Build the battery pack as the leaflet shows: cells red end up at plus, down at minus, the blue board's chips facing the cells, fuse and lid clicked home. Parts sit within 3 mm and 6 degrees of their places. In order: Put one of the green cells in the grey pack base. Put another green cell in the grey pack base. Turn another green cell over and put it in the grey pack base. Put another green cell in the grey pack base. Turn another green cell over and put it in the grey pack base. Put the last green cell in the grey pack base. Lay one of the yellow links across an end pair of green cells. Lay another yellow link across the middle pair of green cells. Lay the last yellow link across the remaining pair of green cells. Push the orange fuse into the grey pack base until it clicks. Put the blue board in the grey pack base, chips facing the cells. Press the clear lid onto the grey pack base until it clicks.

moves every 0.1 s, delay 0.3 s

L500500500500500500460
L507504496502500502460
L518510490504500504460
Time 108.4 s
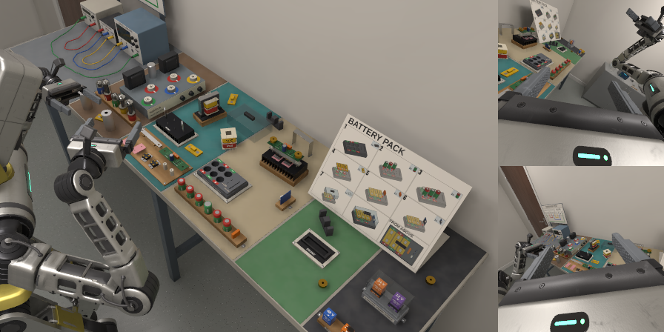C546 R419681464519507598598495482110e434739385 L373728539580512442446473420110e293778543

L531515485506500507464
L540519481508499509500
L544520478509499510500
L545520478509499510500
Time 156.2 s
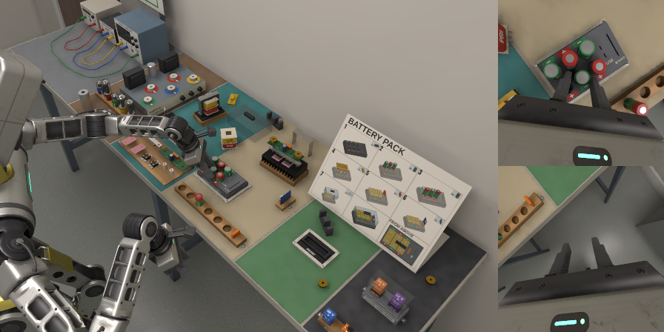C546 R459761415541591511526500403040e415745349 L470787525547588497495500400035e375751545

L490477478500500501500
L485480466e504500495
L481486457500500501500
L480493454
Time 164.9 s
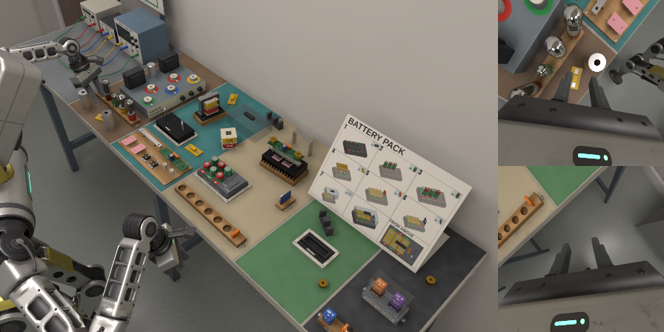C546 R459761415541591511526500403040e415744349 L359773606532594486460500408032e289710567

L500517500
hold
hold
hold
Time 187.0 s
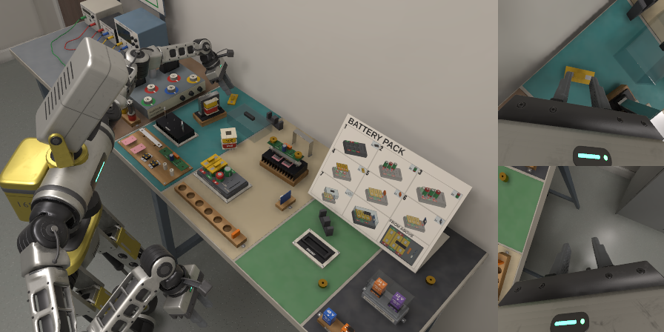C546 R472761381541591490477500403040e402744343 L484785636549586490478501402033e405725594

L510519498
L503518500
L500512500
hold
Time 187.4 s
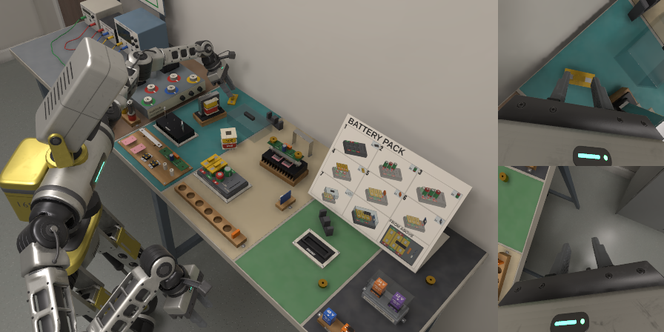C546 R472761381541591490477500403040e402744343 L486788636549586489478500402039e408727593

hold
hold
L499500500500500500460
hold
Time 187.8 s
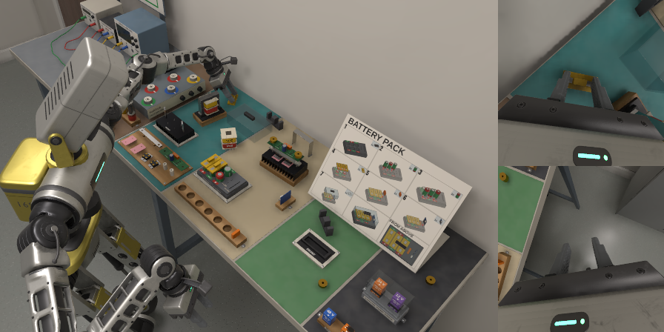C546 R472761381541591490477500403040e402744343 L487793636549586489478500402039e410729593

hold
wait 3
L500488497
L500475492500501500500
L499463484500502500500
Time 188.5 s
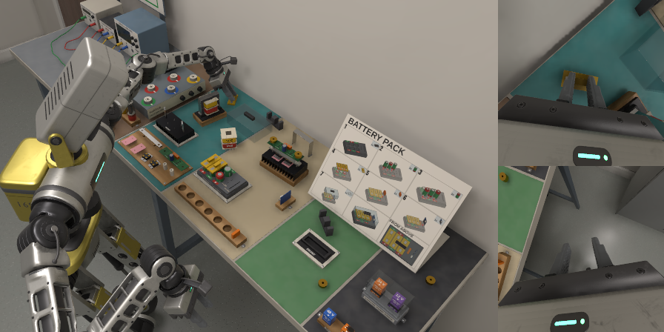C546 R472761381541591490477500403040e402744343 L487793636549586489478500402022e410729593

L500458474500504500500
L499458466500506500500
L498462460499508500500
L498467456499509500500e481491501
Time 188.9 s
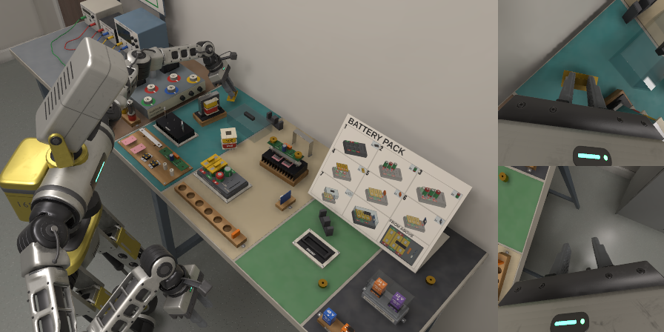C546 R472761381541591490477500403040e402744343 L487784632549586488477500403022e404724594

L498472452500509500500e482494500
L498477449500508500500
L498480448499508500500
L498485447499509500500
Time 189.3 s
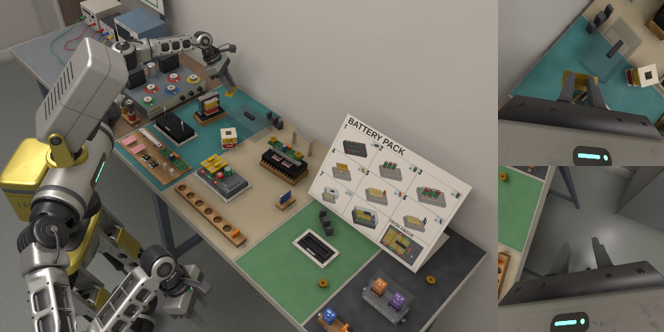C546 R472761381541591490477500403040e402744343 L486767616547587483467500406022e394718595

L498488446499509500500
L498492444499509500500
L497495444500509500500
L497498445500509500500
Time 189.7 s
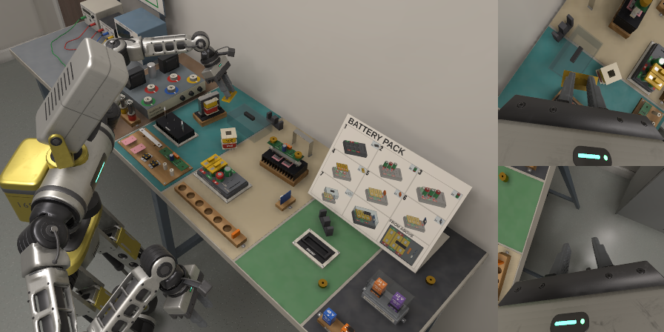C546 R472761381541591490477500403040e402745343 L485759593545587478456500410022e389715595

L497501445499508500500
L498504445499508500500
L498508445500509500500
L498512446500509500500
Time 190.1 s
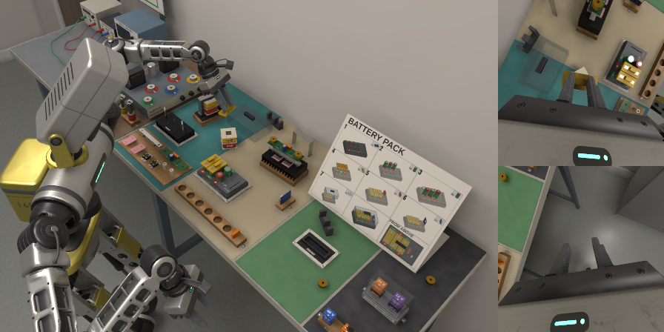C546 R472761381541591490477500403040e402745343 L483756569542587473444501417022e389715595

L497515447499509500500
L497520449499508500500
L498525453500507500500
L498528461500506500500
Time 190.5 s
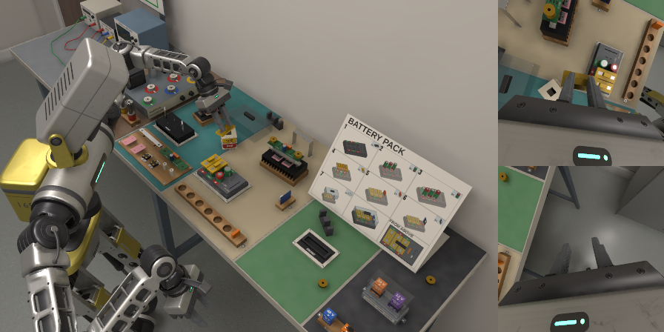C546 R472761381541591490477500403040e402745343 L482759545538587467434500424022e396718595

L498528471500504500500
L499525482
L500520490
L500512497
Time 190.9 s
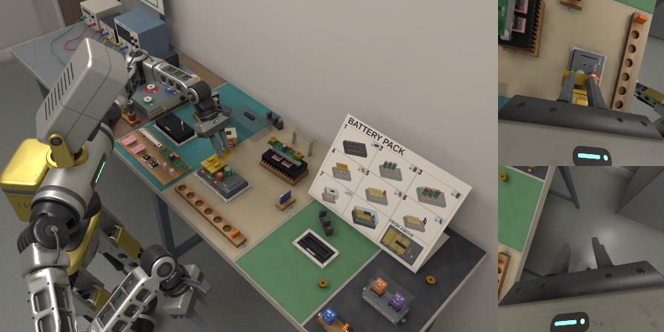C546 R472761381541591490477500403040e402745343 L480771524534586463426500433022e410727593

L500504500
hold
hold
hold
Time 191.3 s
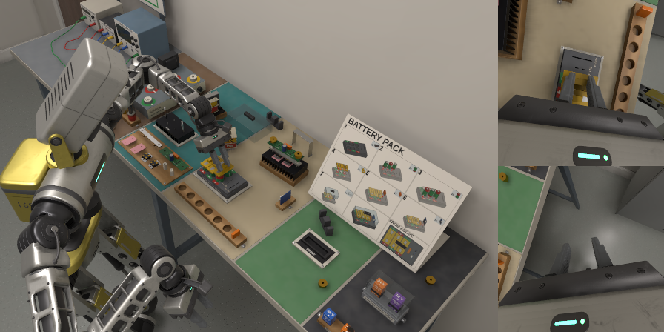C546 R472761381541591490477500403040e402745343 L480778520534586463426500433022e411730592

L500502500
L500504500
L500505500
L500504500
L500504500
